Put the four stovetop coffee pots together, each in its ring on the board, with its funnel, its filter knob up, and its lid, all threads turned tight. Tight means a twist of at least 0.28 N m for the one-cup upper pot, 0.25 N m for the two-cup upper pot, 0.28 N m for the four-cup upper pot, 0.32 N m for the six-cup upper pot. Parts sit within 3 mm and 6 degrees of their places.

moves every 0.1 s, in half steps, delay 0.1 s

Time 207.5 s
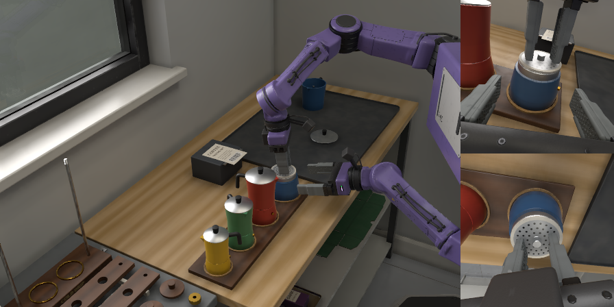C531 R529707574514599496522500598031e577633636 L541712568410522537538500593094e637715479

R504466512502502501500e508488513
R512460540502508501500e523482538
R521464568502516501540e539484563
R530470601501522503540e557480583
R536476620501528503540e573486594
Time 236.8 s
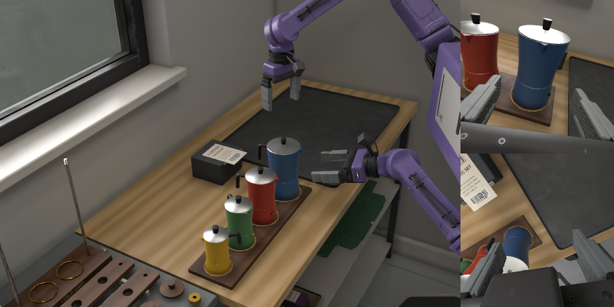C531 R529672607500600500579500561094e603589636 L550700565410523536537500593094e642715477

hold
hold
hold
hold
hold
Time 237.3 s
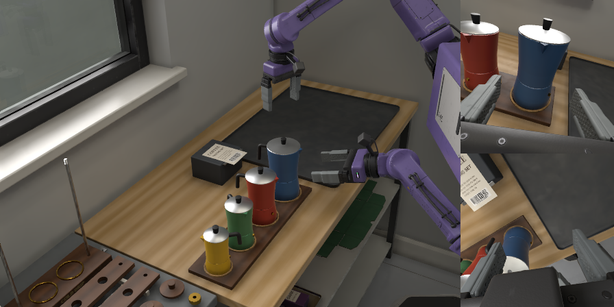C531 R529672607500600500579500561094e603589636 L550700565410523536537500593094e642715477

hold
hold
hold
hold
hold
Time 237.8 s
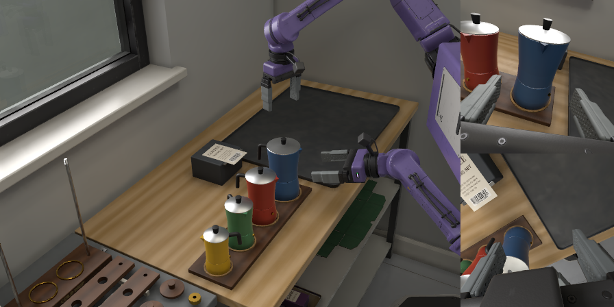C531 R529672607500600500579500561094e603589636 L550700565410523536537500593094e642715477

done
